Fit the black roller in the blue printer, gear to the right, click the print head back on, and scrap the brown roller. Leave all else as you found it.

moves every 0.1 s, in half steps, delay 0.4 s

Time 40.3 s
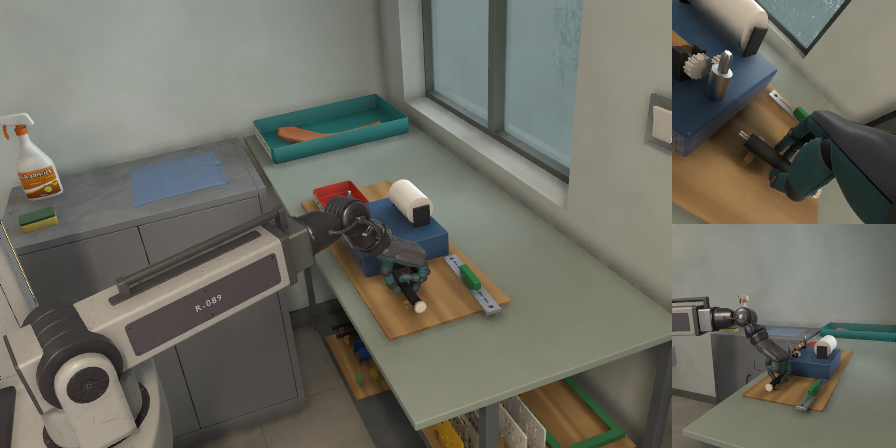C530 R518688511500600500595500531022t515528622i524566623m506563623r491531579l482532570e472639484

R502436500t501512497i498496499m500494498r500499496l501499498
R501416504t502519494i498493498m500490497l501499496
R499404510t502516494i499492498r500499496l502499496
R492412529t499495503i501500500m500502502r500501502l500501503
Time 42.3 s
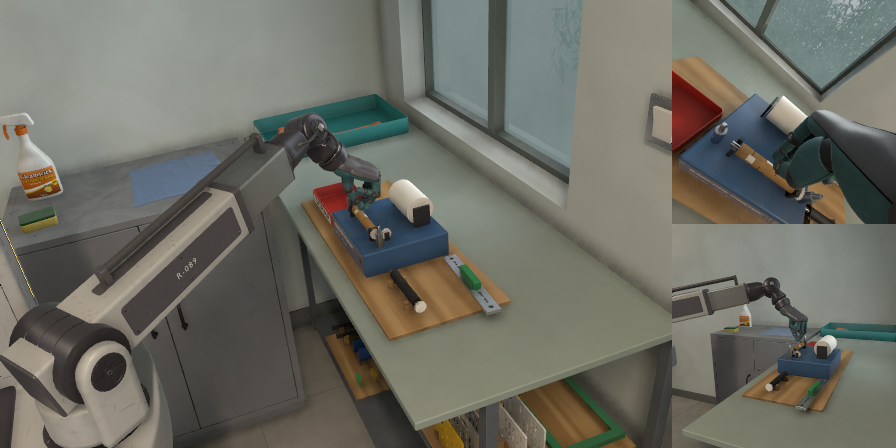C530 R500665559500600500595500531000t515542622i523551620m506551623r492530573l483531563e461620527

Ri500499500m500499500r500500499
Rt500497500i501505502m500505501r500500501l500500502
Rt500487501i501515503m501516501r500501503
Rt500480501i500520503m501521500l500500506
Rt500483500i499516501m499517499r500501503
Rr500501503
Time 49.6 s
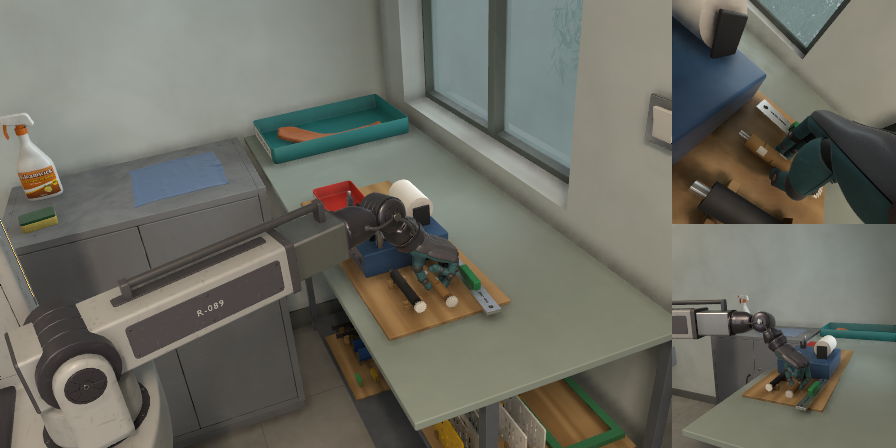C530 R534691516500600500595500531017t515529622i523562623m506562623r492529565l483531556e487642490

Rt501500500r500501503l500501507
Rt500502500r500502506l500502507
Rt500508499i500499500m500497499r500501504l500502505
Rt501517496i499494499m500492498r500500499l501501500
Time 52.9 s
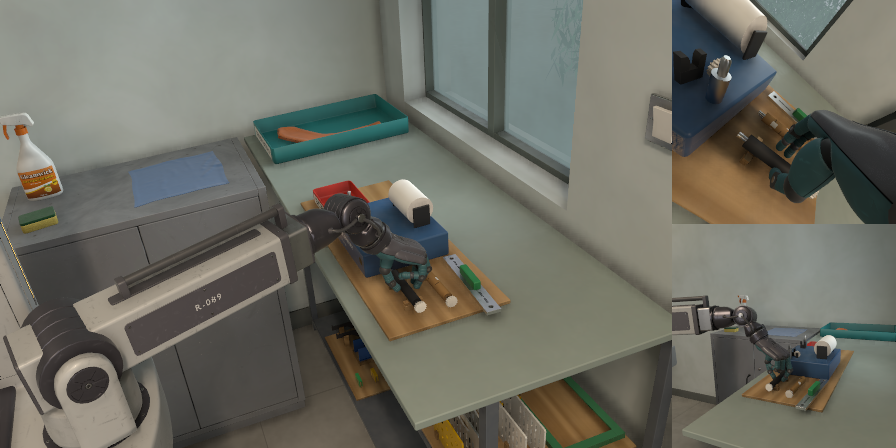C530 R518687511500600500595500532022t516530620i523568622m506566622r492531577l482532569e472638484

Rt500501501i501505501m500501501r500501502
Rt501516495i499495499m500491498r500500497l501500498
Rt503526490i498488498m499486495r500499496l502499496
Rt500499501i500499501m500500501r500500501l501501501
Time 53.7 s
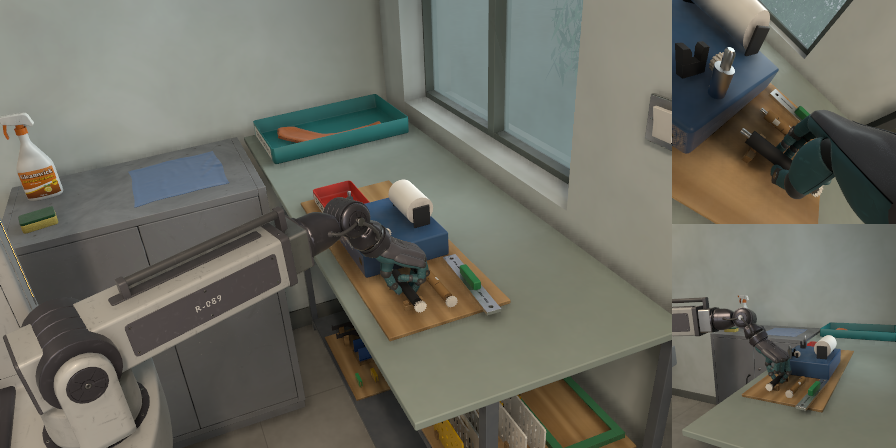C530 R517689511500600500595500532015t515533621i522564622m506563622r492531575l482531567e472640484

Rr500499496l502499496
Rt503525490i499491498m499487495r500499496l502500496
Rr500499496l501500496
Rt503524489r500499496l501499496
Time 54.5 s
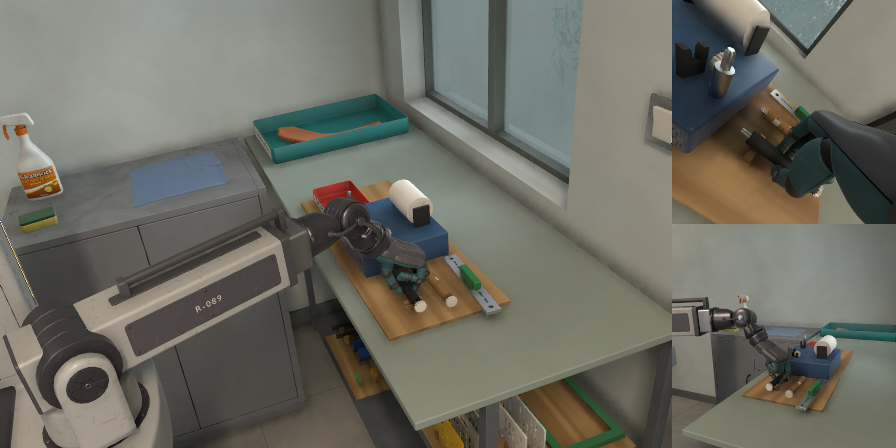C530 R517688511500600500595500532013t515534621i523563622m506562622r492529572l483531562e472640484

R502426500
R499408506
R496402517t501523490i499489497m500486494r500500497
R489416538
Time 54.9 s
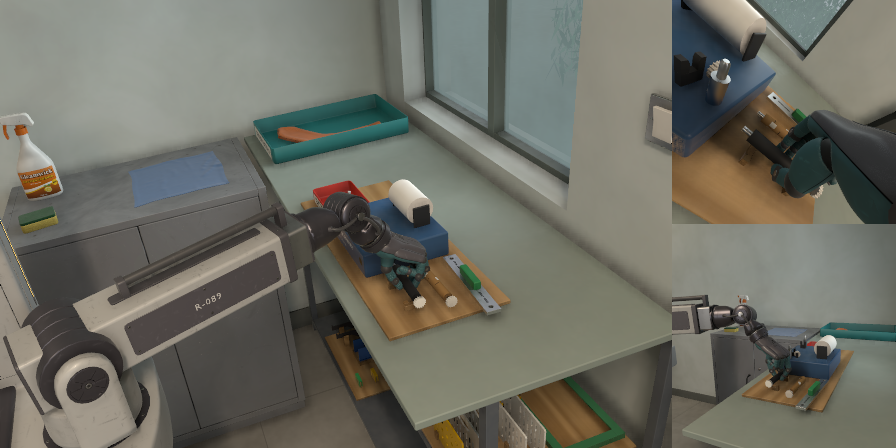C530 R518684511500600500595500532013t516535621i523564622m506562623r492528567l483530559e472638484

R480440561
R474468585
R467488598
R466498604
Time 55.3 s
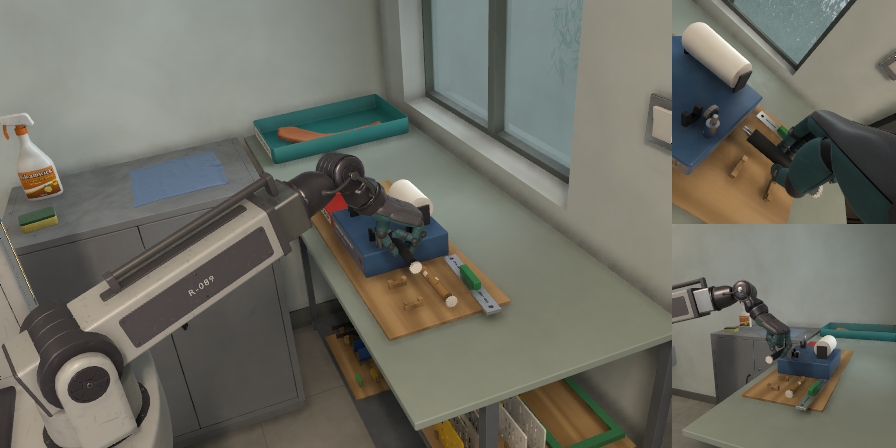C530 R516664514500600500595500532013t516535621i523563622m507563623r492528565l484531557e472622486

R466500602
R466500600
R469504593
R478516572
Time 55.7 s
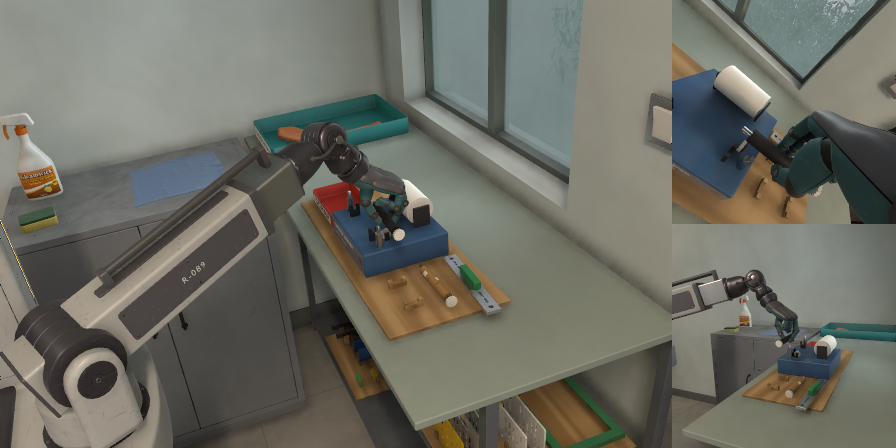C530 R510658533500600499595500532013t516534621i523563622m507563623r492528565l484531557e468615501

R484530547502502502500
R491532523
R499526506500500500500
R502514500
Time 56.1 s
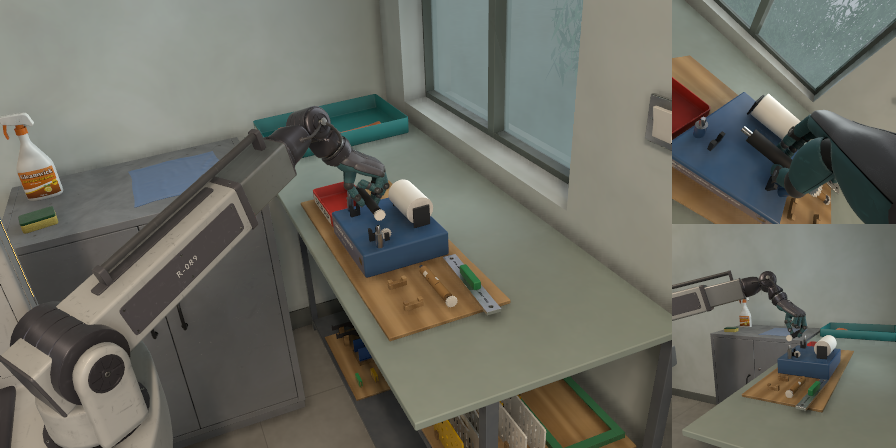C530 R502659555500600499595500532013t516535621i523563622m507563623r492528565l484531557e462615521

R502504498
hold
hold
hold
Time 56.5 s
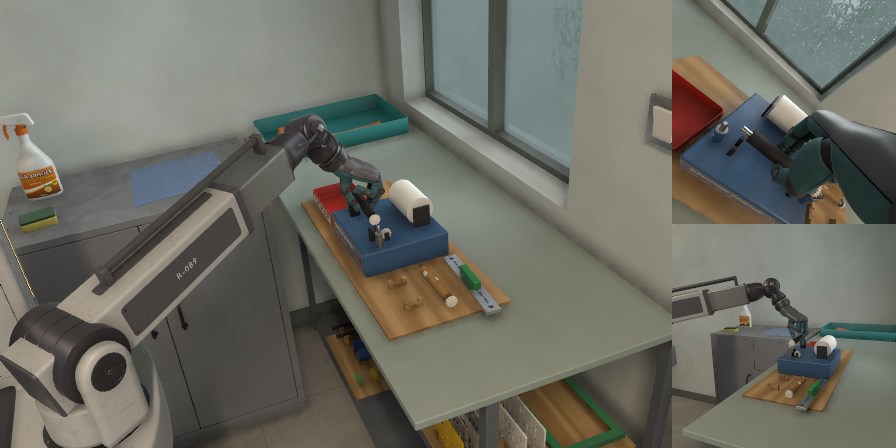C530 R500665559500600499595500531013t516534621i523563622m507563623r492528565l484531557e461620527

R502508498502498500500
R502518498502496500500
R502522498500494500500m498485493
R500524498
R500524498
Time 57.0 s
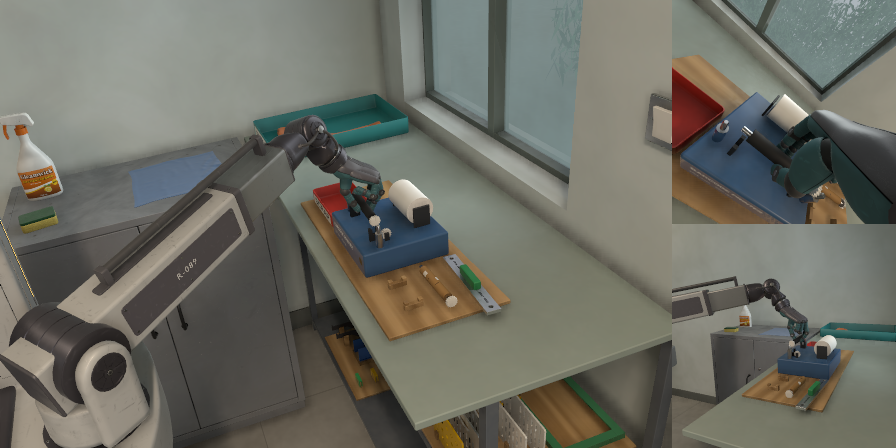C530 R500666559500600500595500532013t516535621i523563622m507563623r492528565l484531557e461621527

R502520498
R504516497
R504514497
R502510498
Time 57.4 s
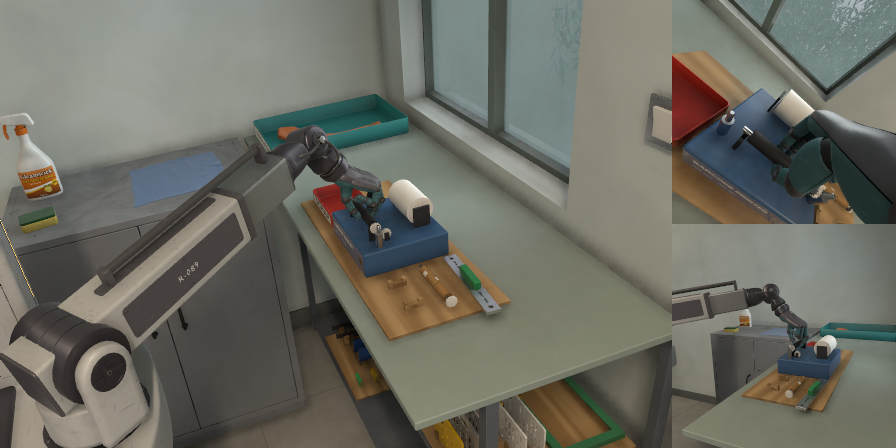C530 R500671559500600500594500535013t516534621i523563622m506562623r492528565l484531557e460625526

R502504500
hold
hold
R502500500t502518493i499493498m500489495
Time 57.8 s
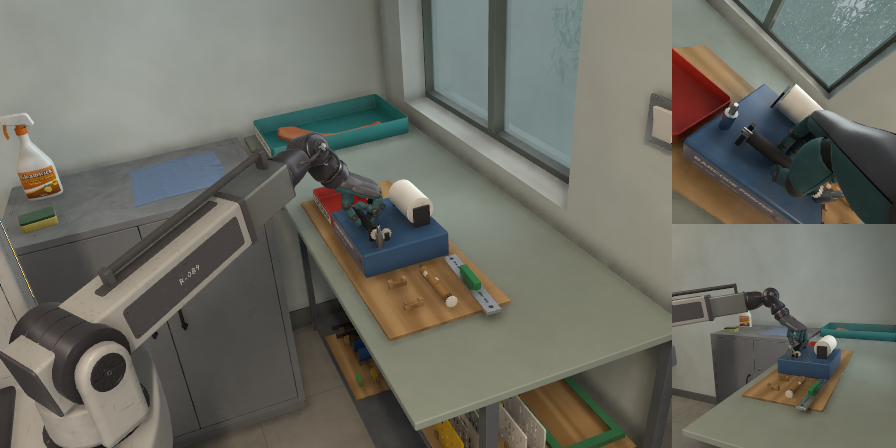C530 R500674559500600500594500535013t515534621i523563622m506562622r492528565l484531557e460628525

Rt500506498i500498499m500496498r500500499
Rt500499500i500501500m500501500r500500501l501500500
Rr499500500l499500500
Ri500501500m500501500r500500499l499500500
Rt500500499i500501500r500500499l500500501
R504498497t500498500i500503500m500503500l501500500
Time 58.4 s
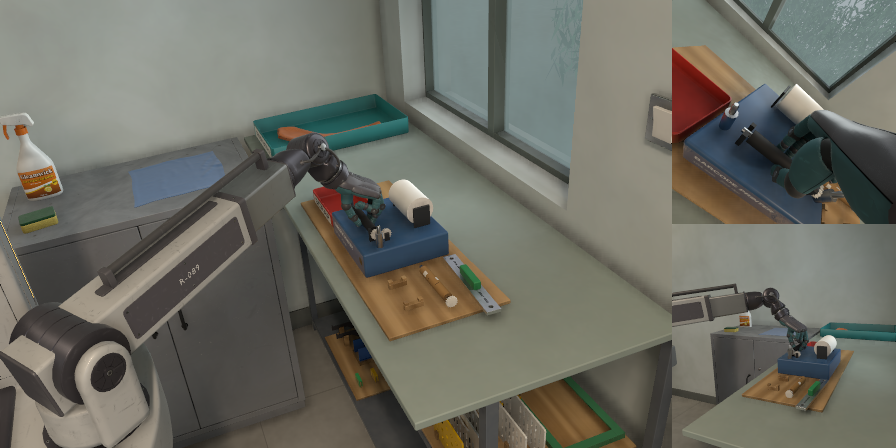C530 R500674559500600500594500534014t515534621i523563622m506562622r492528565l484531557e460628526

Rt500496500i500503500m500504500
Rt500496500m500503500
Rr500500503l500500502
Rt500498500m500501500l500500509
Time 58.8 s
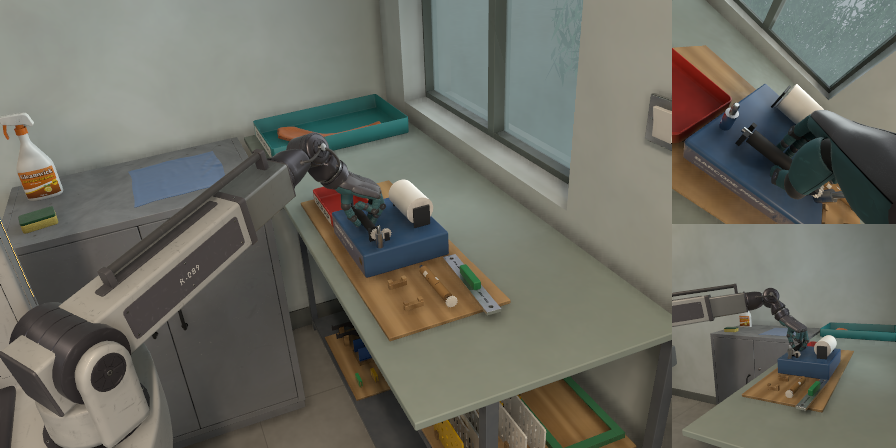C530 R500674559500600500594500534018t515532621i523565622m506564623r492528565l483531556e460628526

Rr499502509l499500507
Rt500499501i500500501l499501509
Ri500501501r499501504
Rr500501503l500501506
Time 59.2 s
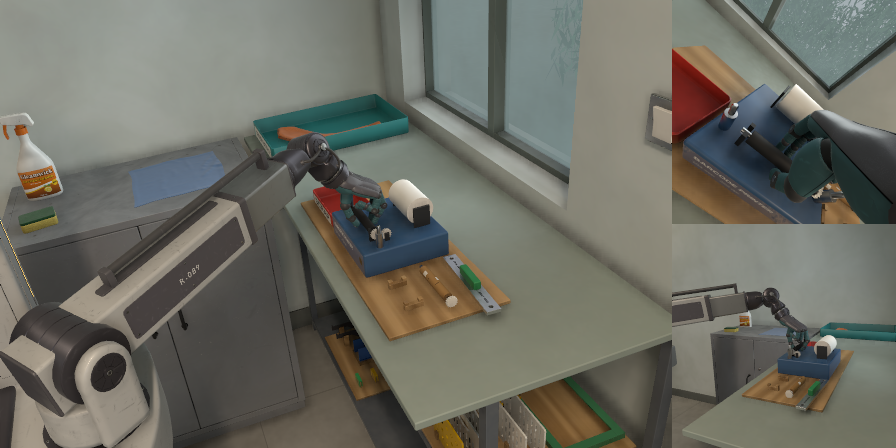C530 R500674559500600500594500534025t515528621i523568622m506568623r492528566l483531556e460628525

Rr500501503l500501502
Rl500501502
R502496500t500497500i500502500m501503500l500501502
R502486500
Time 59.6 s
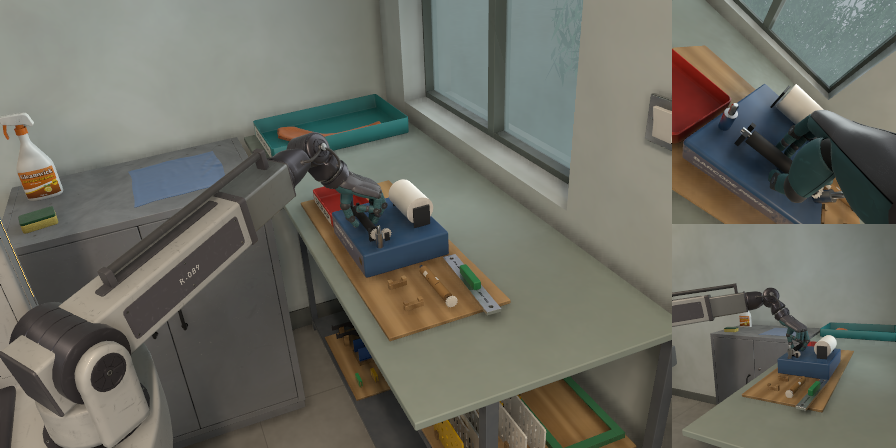C530 R500674559500600500594500534027t515526622i523568623m506568623r491530575l482531566e460628525

R502470498t500498500
R502450498m500501500
R509440493
R520444483
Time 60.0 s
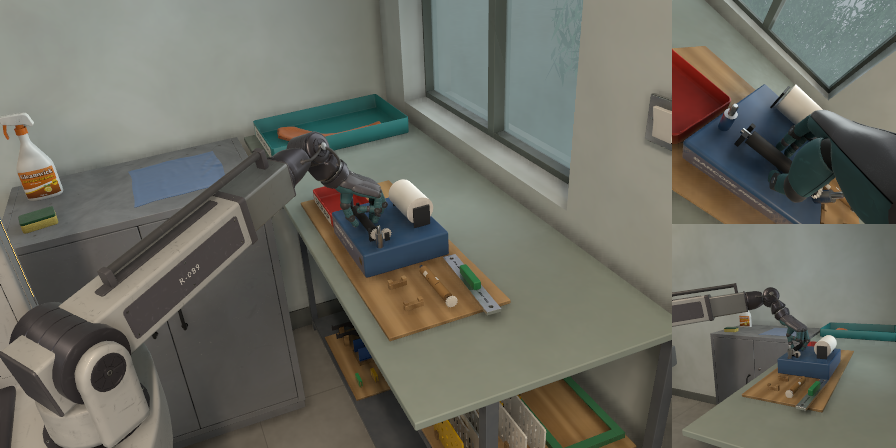C530 R500673559500600500594500534030t515525622i523570623m506570623r491531578l482532570e460628526

R536458469
R556478454500502500500
R571494442500504502500
R578500434500506500500
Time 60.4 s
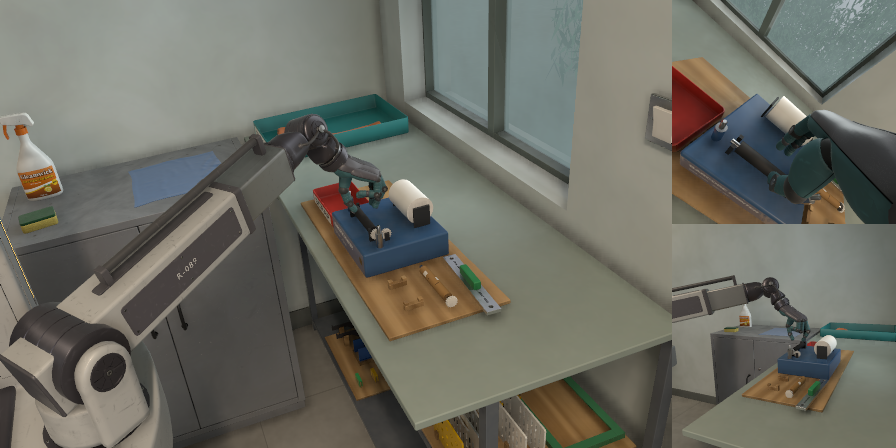C530 R501663558500600500594500534032t515524622i523571623m507571623r491531578l482532570e461620525

R577500433500506500500
R577500433500504500500
R579500432500504500500
R579500430500504498500
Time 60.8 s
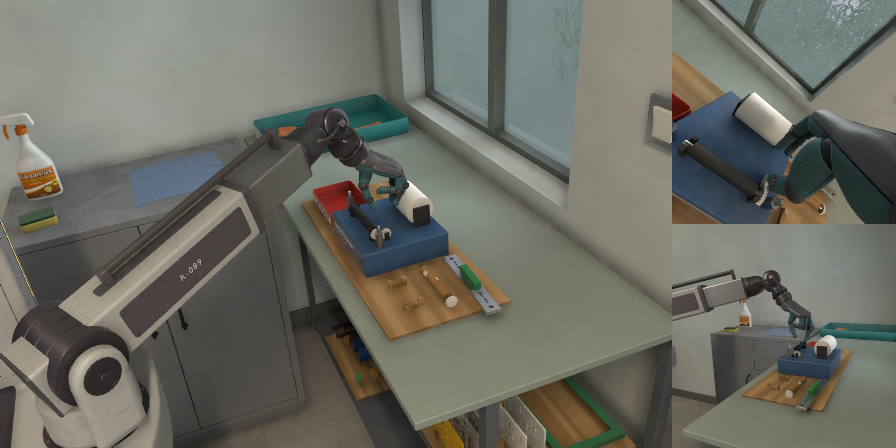C530 R513658547500600500595500533032t515524622i523571623m506571623r491531578l482532570e470615518

R579504432500504498500
R579510432500506500500
R572524437500506500500
R559544447
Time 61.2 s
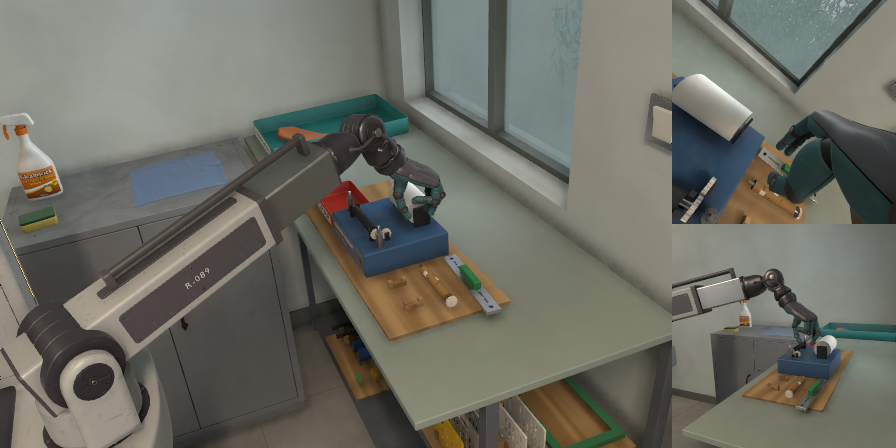C530 R530658533499600500596501529032t515524622i523571623m506571623r491531578l482532570e484615507

R543560462500502498500
R525568478
R512560488
R503540495
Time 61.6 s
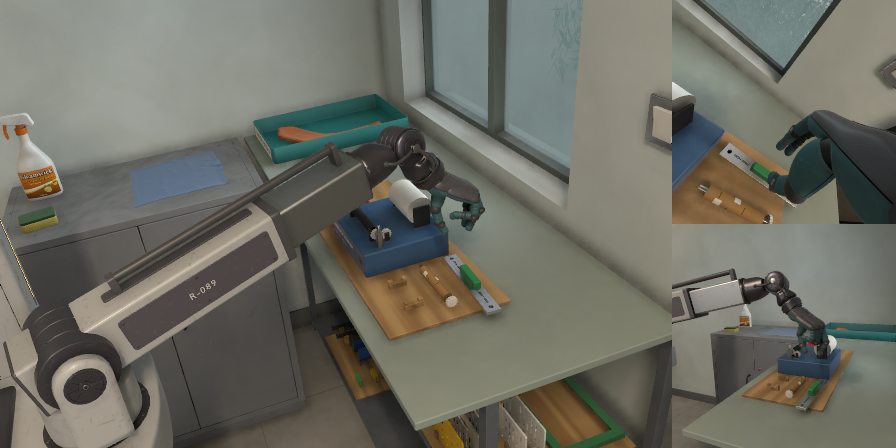C530 R547662519500600501597500526032t515524622i523571623m506572623r491531578l482532570e499617496

R500522500
R500508500
hold
hold
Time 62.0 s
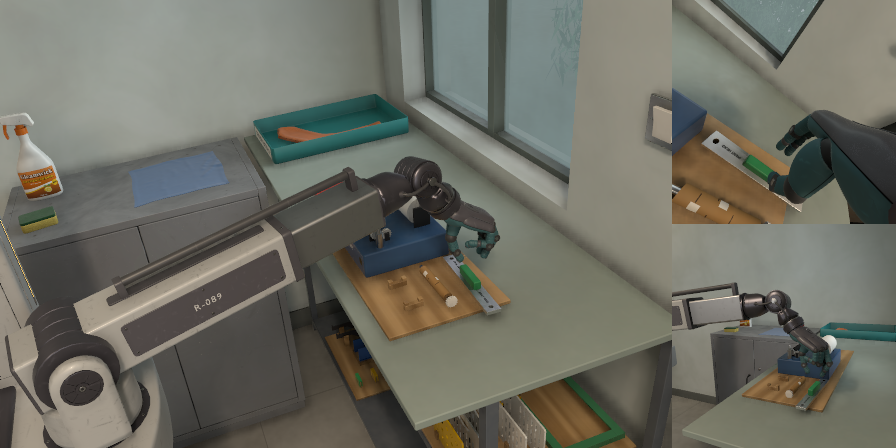C530 R551676515500600500597500525032t515524622i523571623m506572623r491531578l482532570e504628492

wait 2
R502510500t500504500i500496500m500497500
R502522498t500505500m500496500
R500534498t500501500i500498500m500498500
R500540498t501508498i500495499m500497499r500500499l501500500
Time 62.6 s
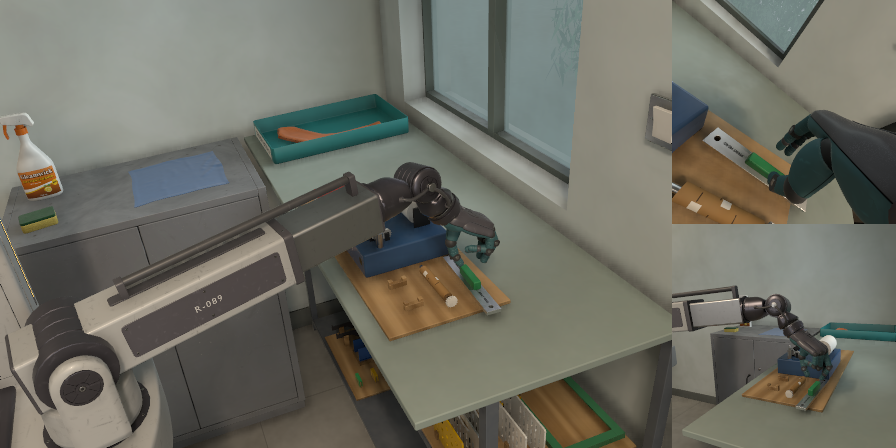C530 R551677515500600500597500525032t515524622i523571623m506572623r491531578l482532570e503631492

R500536500t500501500i500499500m500498500r500501500l500500501
R502528500r500501500
R502514498r499500500
Rr500499500
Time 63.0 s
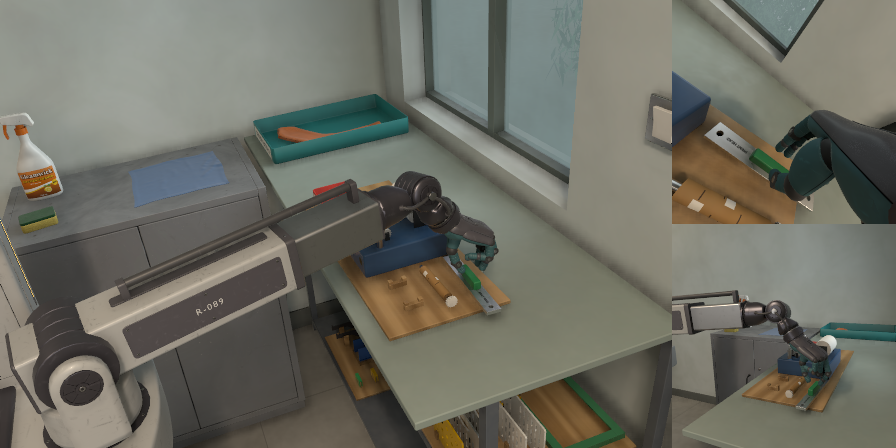C530 R551683515500600500597500525025t515527622i523567623m506568623r491531578l482532570e503634492

hold
Rt500504500i500495499m500497500
Rt500505500i500493499m500496500
Rt500505500m500496500
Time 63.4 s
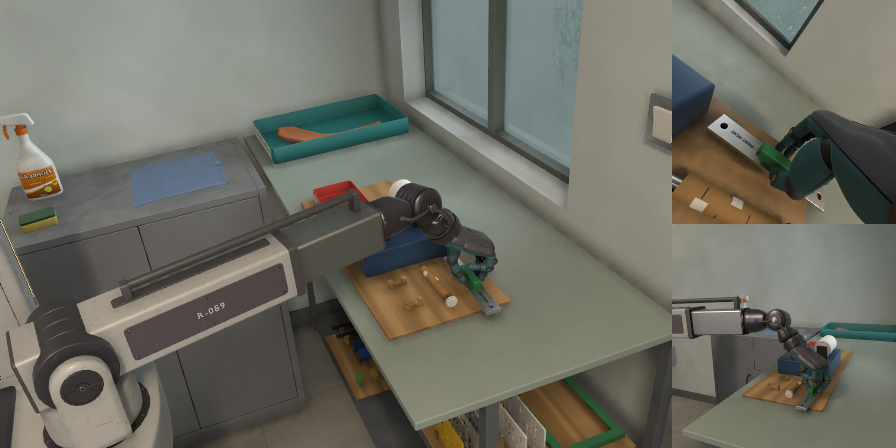C530 R551688515500600500597500525022t515529622i523566623m506566623r491532578l481532571e503639492

Rt500501500m500496500
Ri500503500m500496500
Rt500500499m500496500
Rt500506498i500499500m500499499r500500499
Rt502517494i499492499m499494497r500499497l501500497
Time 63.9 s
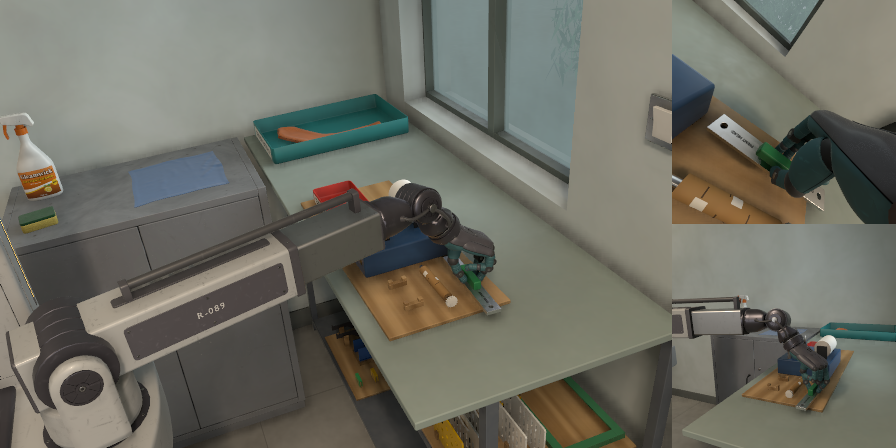C530 R551688515500600500597500525015t515532622i523561623m506563623r491531579l481532571e503639492

Rt503526489i498487497m499490495r500499496l502499496
Rt503525488i498487496m499487493r500499496
Rt503525488i498487496m499486493r500499496l502500496
Rt503525489r500499496l502500496
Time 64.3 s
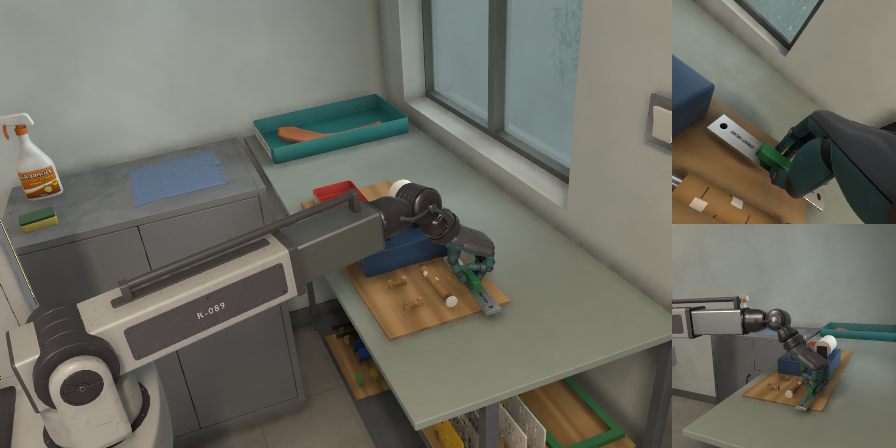C530 R551688515500600500597500525015t515532622i523563623m507560623r491531578l481532571e503639492

Rr500499496l501499496
Rr500499496l501499496
Rm500487494r500499496l500499496
R502494500r500499496
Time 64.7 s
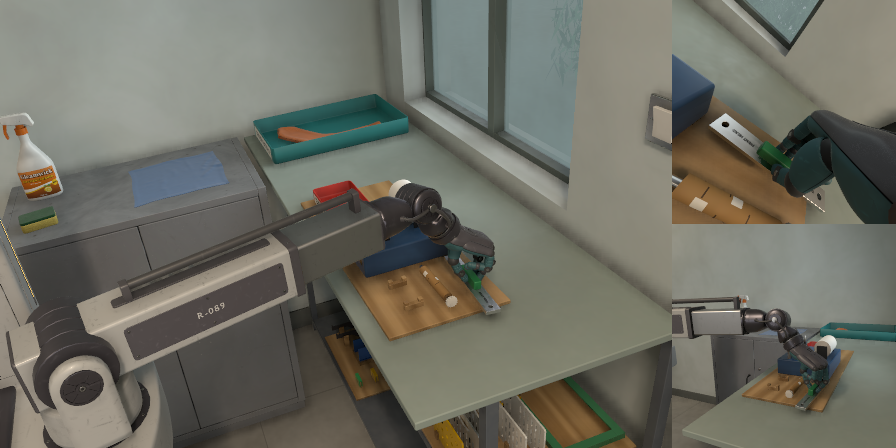C530 R551688515500600500597500525010t515535621i523561622m506560622r492530574l483531566e503639492

R502486500r500499496l500500498
R502468500
R500446498r500500497l500501499
R500424498
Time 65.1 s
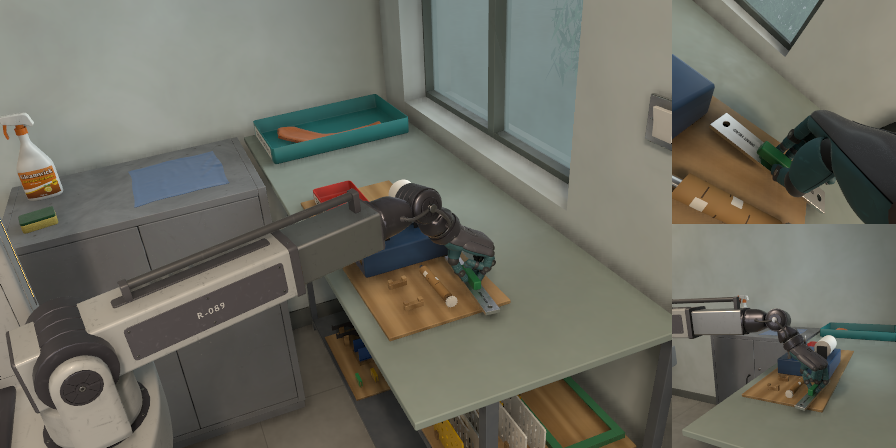C530 R551688515500600500597500525010t515535621i523561622m505560622r492529570l484530560e503639492

R502410500
R499402504t502524489r500501497l501500500
R488402512
R471416524
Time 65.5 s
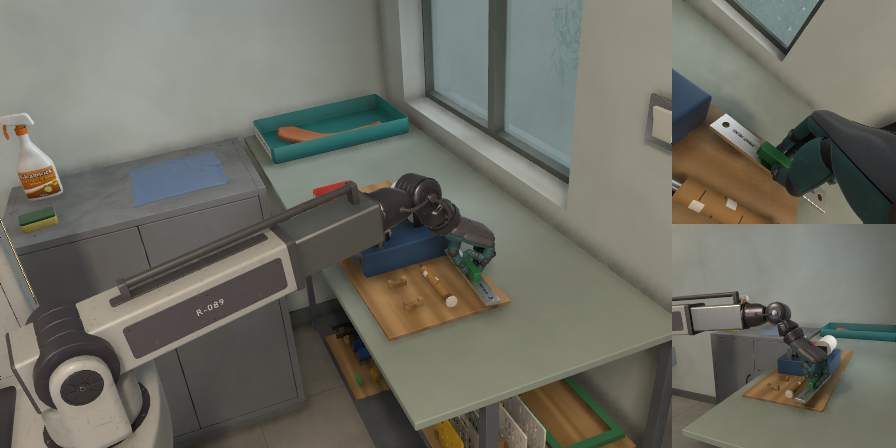C530 R551681515500600500597500525010t515535621i523561622m506560622r492528567l483530558e503634492

R453436541500498502500
R439460555
R432482560500498500500
R426494565500496500500
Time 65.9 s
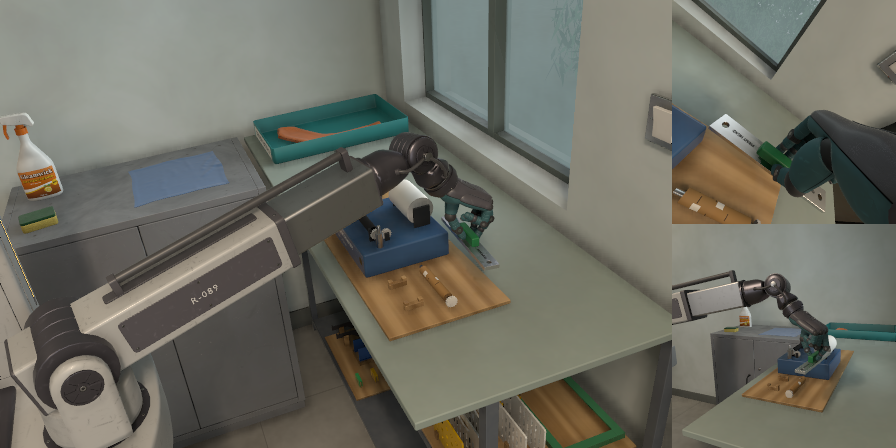C530 R550660516500600500597500525010t515535621i523561622m506560622r492528565l483531557e502616493

R425498567
R424498565500498500500
R426498565500496500500
R424500565500496502500
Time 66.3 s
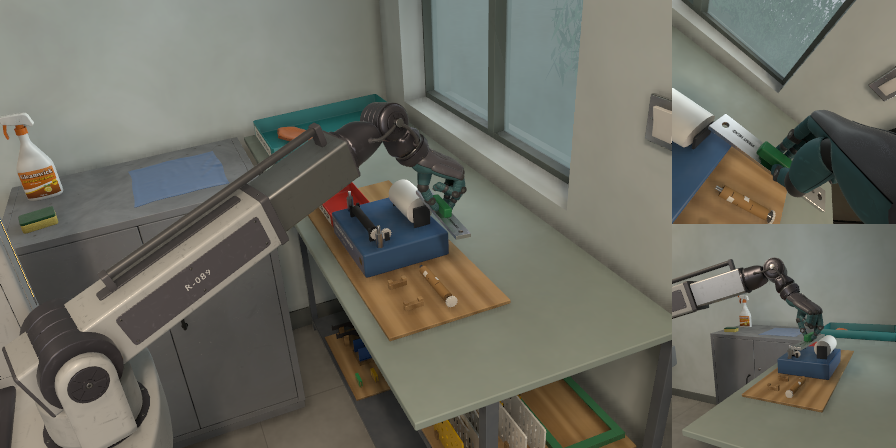C530 R537651527500600500596500527010t515535621i523561622m506560622r492529565l483531557e491608502

R426500565
R434498560500498502500
R443498551
R457500538500498502500
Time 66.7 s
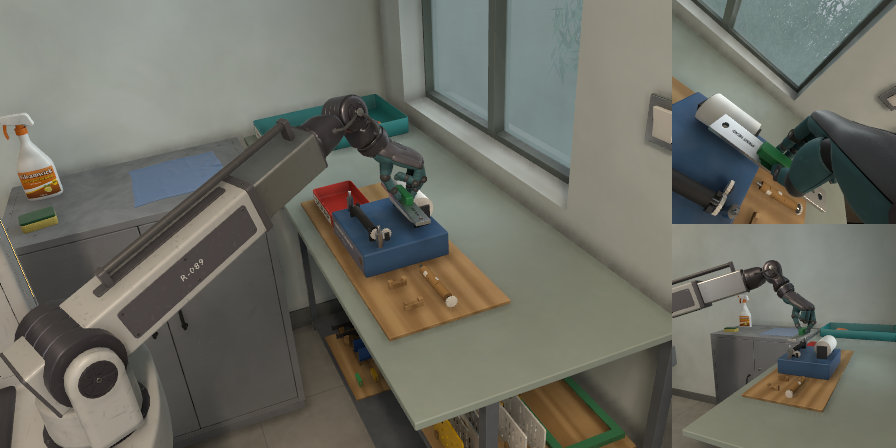C530 R520650542501600500596499529010t515535621i523561622m506560622r492529565l483531557e477608514

R473500524
R488498512502498500500
R496498503
hold
